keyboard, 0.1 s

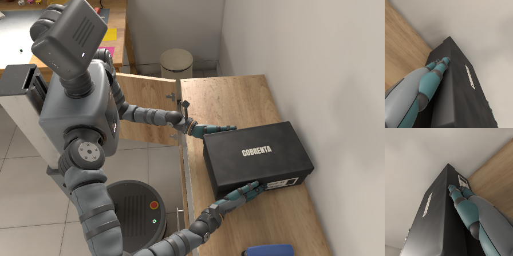R 147 814 430, 6 5 100, 98 16 -6, 32, tips 55 104 74, 27 145 94, 5 156 98, -18 146 95, -40 122 87. L 125 814 531, 46 4 -89, -88 -16 -46, 31, tips 56 -104 75, 27 -145 96, 5 -156 99, -18 -146 96, -40 -123 85. Camera 1714, 1 79 61, 100 -1 0

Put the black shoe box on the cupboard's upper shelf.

R> r2 x16 index -1 -2 1 L> r3 x1 index 0 -1 -1 middle 0 -1 -2 ring -1 1 1
